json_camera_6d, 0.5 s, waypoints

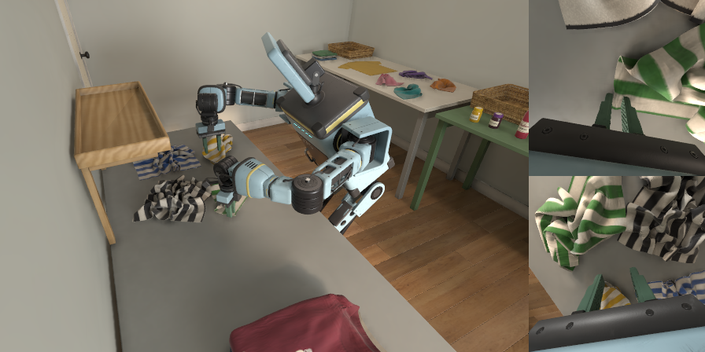R -220 -115 1341, 0 83 56, -92 22 -33, 45. L -130 140 1221, 1 80 59, 36 -56 75, 16. Base. Camera 1611, 0 -83 -56
{"right": {"position": [-0.220, -0.115, 1.341], "rotation": [0.402, 0.517, -0.756, -0.916, 0.223, -0.334], "gripper": 0.045}, "left": {"position": [-0.130, 0.140, 1.221], "rotation": [-0.932, -0.209, 0.297, 0.363, -0.555, 0.748], "gripper": 0.016}, "base": [0.000, 0.000, 0.000]}

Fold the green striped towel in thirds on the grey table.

{"right": {"position": [-0.221, -0.115, 1.341], "rotation": [0.401, 0.517, -0.756, -0.916, 0.223, -0.334], "gripper": 0.045}, "left": {"position": [-0.128, 0.140, 1.225], "rotation": [-0.931, -0.207, 0.299, 0.364, -0.556, 0.748], "gripper": 0.007}, "base": [0.000, 0.000, 0.000]}
